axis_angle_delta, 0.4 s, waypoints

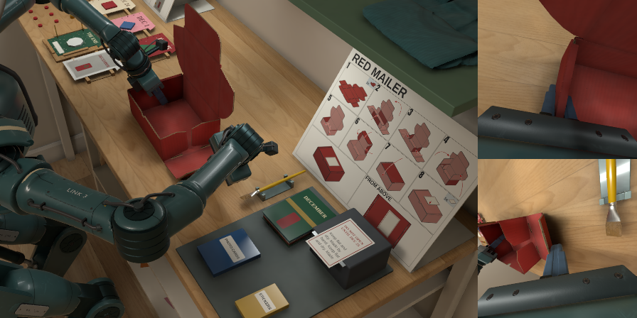R 483 -261 59, 5 57 -82, -5 -82 -57, 0. L 510 93 21, 39 -2 -92, -7 -100 -1, 9. Base. Camera 16 -1075 965, 39 61 -68, 84 -54 0

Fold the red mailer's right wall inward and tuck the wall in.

right position: 0.2 1.9 -2.4; rotation: 1.00 -0.06 0.01 5.4
left position: 0.1 -0.1 -0.5; rotation: -0.01 -0.98 0.18 1.6; gripper: 0.7
base: 0.0 0.0 0.0
